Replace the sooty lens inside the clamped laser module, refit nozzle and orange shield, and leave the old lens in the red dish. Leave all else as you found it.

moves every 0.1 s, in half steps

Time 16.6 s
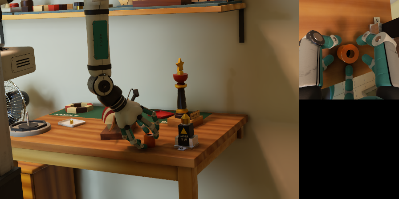C512 R492621655557578526518520404067t500462646i536489646m523531646r472538646l458486646e450471636

Ri503499500r501499500l501501500
R498484498t500499500l502501500
R498466498r502498500l503501500
R506444497503504504500r502498500
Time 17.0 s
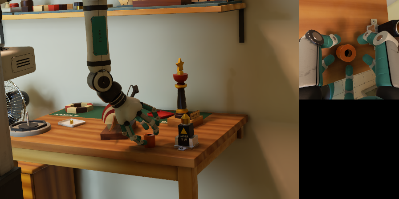C512 R492617655556578526517520404067t500460646i538488646m523532646r474536646l460487646e448467635

R518424497504512510500r502497500
R538418494507524519500
R558420493511538531500r502497500
R571426491510548539500
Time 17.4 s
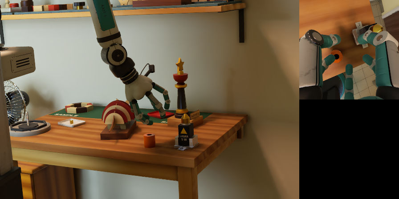C512 R502600654547586520492527404064t500460646i538488646m523532646r476533646l461488646e439452628

R575430490508554541500
R571444491508558541500
R566460492507562543500
R559482491501564544500
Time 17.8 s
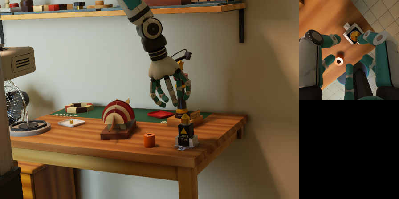C512 R515590652527596510449523417064t500460646i538488646m523532646r477532646l461488646e439450624

R549506492497564543500
R538524494496558537500
R528532496496544527500
R514526496496526515500
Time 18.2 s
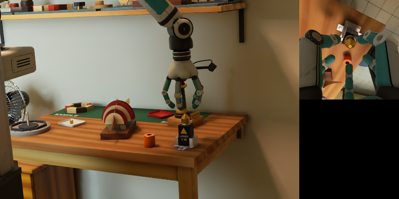C512 R524595651500600501414501448064t500460646i538488646m523532646r477532646l461488646e450464626

R502510498
R498498500500502500500
hold
hold
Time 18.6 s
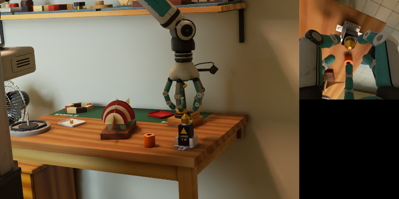C512 R524596651499600500413500450064t500460646i538488646m523532646r477532646l461488646e451467626

R496524499t500503500i497501500m498498500r501498500l502501500
R493548497t500506500i494502500m496495500r503495500l505502500
R495552497t500509500i491503500m494492500r505492500l508503500
R498540498t500510500i491503500m494492500r506492500l510503500
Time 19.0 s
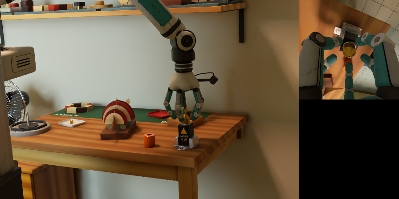C512 R524605651499600500413499450050t500467646i532490646m519527647r480527646l467490646e453472627

R498522500500500498500t500504500i496501500m497496500r503497500l509502500
Rt500503500i496501500m498497500r503497500l504501500
R496496499i499500500r501499500l500499500
Rt500506498i492502497m495493497r504494497l505502497
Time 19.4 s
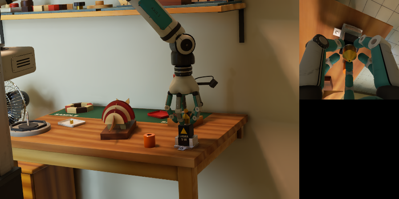C512 R524607651500600500413500450041t500472646i527491646m516523647r483524646l472491646e454473628

Rt500501500i499500500m499499500r500499500l501500500
Rt500503501i497501501m498497501r502497501l503501501
Rt500502502i498501502
Rt500504501i496501501m498497501r502497501l503501501
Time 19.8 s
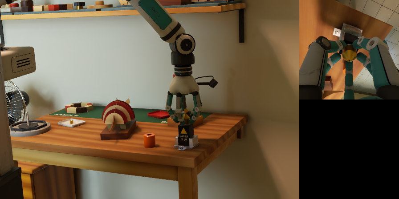C512 R524607651500600500413500450034t500475647i524492647m514520647r485521647l475492646e454473628

Rt500506500i495502500m497495500r503496500l504502500
Rt500506500i494502500m496495500r503495500l505502500
Rt500506500i496501500m496495500r503495500l505502500
Rt500501499i499500499m499499499r503495500l505502500
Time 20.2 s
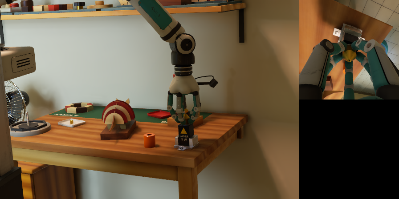C512 R524607651500600500413500450026t500480648i520493648m512518649r487517648l480494647e454473628

Rr501499499l505502499
Rt500508496i491503496m494491495r505494496l506502497
Rt500514495i484505493m490486492r508490493l511503494
Rt500514494i483506492m489485492r508488493l512504493
R498498498500498500500r509488493
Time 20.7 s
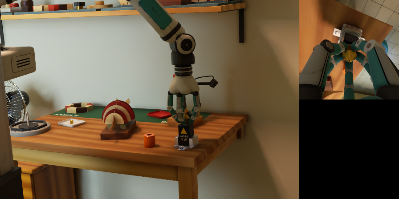C512 R524607651500600500413500450024t500481648i519494647m511517648r488516647l482494647e454473628

R498498498500486500500
R498498498500472500500m491485491
R498498498500460500500
R496498499500450500500i484503492m492483491r512488492l513505493
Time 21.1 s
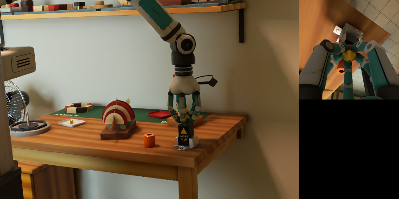C512 R524607651500600500427500431024t500481648i519497647m509518648r486514647l482492647e454473628

R496498501502436500500t500514493i482501491m493481490r514488490l514508491
R496498501502424500500t500515492i480501490m493479489r516487489l516510490
R496498499500412500500t500516492i479501489m493478488r517487489
R498498500500402498500t500513493i483501491m494481490r514489491l513508492
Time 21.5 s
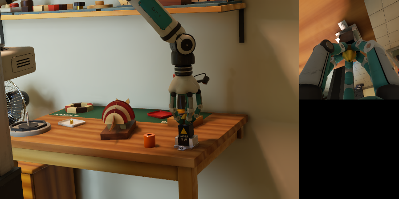C512 R524607651500600500479500402023t500481648i519494647m511517648r488516647l482495646e454473628

R498498500500398498500
R498498500500398500500t500515492i480504489m489481488r513485489l516506491
R500498500500398500500i479505488m487481487l516505490
R500498500502398500500t500516492i479506488
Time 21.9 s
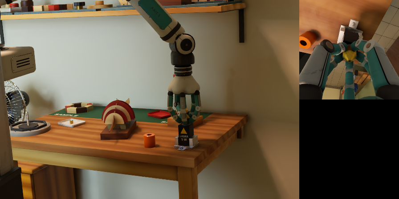C512 R524607651500600500553500415023t500481647i519493647m512516648r489516647l482495646e454473628

R498498500502398500500r512484489
R498496500500398500500
R498498500500398500500
R498498500500398500500l517504491
